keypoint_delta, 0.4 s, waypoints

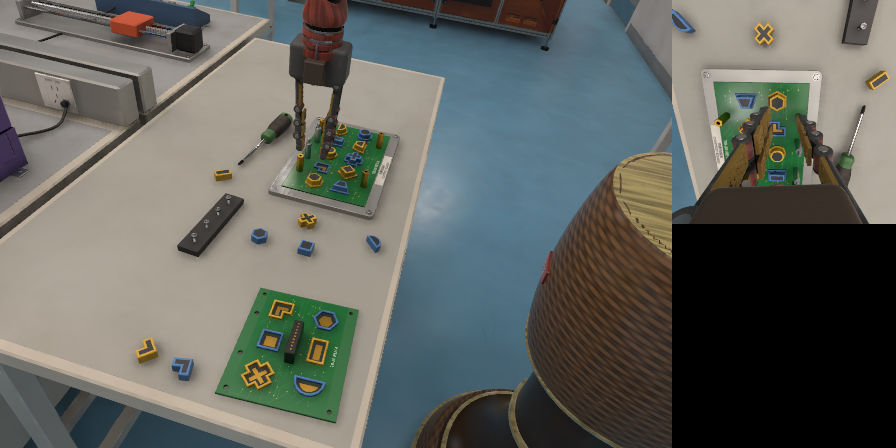R 7 437 733, 0 100 1, -98 0 20, 33. Camera 531, 7 65 76, 99 -11 0

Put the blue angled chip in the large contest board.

R452504359499499501498499495
